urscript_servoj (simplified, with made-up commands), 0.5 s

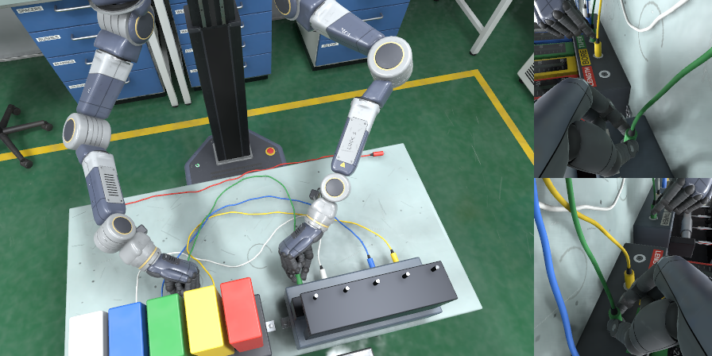R joints 40 54 -64 59 90 -46 -116, 689 -197 47, 76 0 -65, 0 100 0, 1, tips 17 36 124, 16 57 126, 7 45 63, -11 43 56, -22 42 51. L joints 25 86 -123 62 7 9 28, 688 69 47, 76 -2 -65, 2 100 -1, 0, tips 17 -37 124, 16 -58 125, 6 -45 63, -10 -43 56, -22 -42 51. Torso joints 588. Base. Camera 878 -53 943, -46 11 -88, 22 97 0
right: servoj([0.7021, 0.9495, -1.1139, 1.0277, 1.5701, -0.8013, -2.0192])
right: rq_move(254)
right: set_thumb([0.017, 0.036, 0.124])
right: set_index([0.016, 0.057, 0.126])
right: set_middle([0.007, 0.045, 0.063])
right: set_ring([-0.011, 0.043, 0.056])
right: set_little([-0.022, 0.042, 0.051])
left: servoj([0.4281, 1.4980, -2.1388, 1.0819, 0.1234, 0.1596, 0.4816])
left: rq_move(255)
left: set_thumb([0.017, -0.037, 0.124])
left: set_index([0.016, -0.058, 0.125])
left: set_middle([0.006, -0.045, 0.063])
left: set_ring([-0.010, -0.043, 0.056])
left: set_little([-0.022, -0.042, 0.051])
set_torso([0.588])
set_base([0.000, 0.000, 0.0000])

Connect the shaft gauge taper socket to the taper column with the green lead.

right: servoj([0.6808, 0.9655, -1.1046, 0.9825, 1.6001, -0.7911, -2.0521])
right: rq_move(255)
right: set_thumb([0.020, 0.068, 0.108])
right: set_index([0.023, 0.024, 0.107])
right: set_little([-0.021, 0.042, 0.050])
left: servoj([0.4103, 1.4957, -2.1443, 1.0309, 0.1261, 0.1778, 0.4882])
left: rq_move(253)
left: set_thumb([0.019, -0.068, 0.108])
left: set_index([0.022, -0.026, 0.108])
left: set_ring([-0.010, -0.043, 0.057])
set_torso([0.586])
set_base([0.000, 0.000, -0.0004])
